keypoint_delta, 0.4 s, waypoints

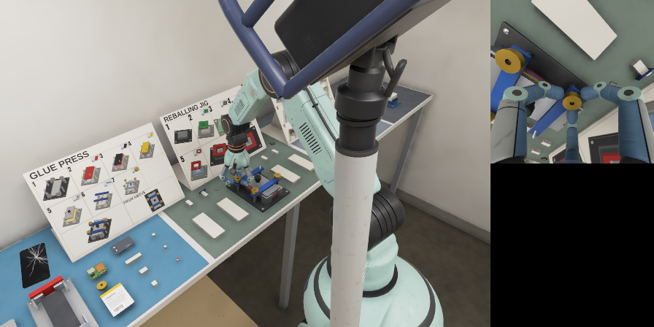R -39 787 951, 0 100 0, -80 0 60, 28, tips 0 -22 133, 19 11 132, -19 11 132. Base. Camera 839, -1 59 80, 100 1 0

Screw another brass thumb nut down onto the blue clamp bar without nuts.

R500500500507500544493500455t500500500i500500500m500500500
